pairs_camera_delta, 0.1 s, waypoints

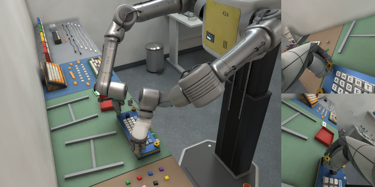R -117 95 1273, 7 82 57, -15 -56 82, 17, tips 16 33 134, 26 66 136, 6 67 135, -11 47 60. L -8 240 1051, 6 82 58, 36 -56 75, 16, tips 16 -32 134, 26 -65 135, 6 -65 136, -11 -47 60. Base. Camera 854, -7 -82 -57

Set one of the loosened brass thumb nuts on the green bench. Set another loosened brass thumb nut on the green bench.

R: position x=+0 y=-5 z=-5 rotation rx=+0.1 ry=+0.1 rz=+0.1 grip=-15 thumb thumb_x=+1 thumb_y=+13 thumb_z=-3 index index_x=-1 index_y=-6 index_z=-2 middle middle_x=+0 middle_y=-6 middle_z=-2 ring ring_x=+0 ring_y=+0 ring_z=+0 | L: position x=+0 y=-6 z=-3 rotation rx=-0.4 ry=+0.3 rz=+0.0 grip=-15 thumb thumb_x=+1 thumb_y=-14 thumb_z=-3 index index_x=-2 index_y=+7 index_z=-3 middle middle_x=+0 middle_y=+6 middle_z=-3 ring ring_x=+0 ring_y=+0 ring_z=+1 | base forward=+0 left=+0 turn_left=+0.0
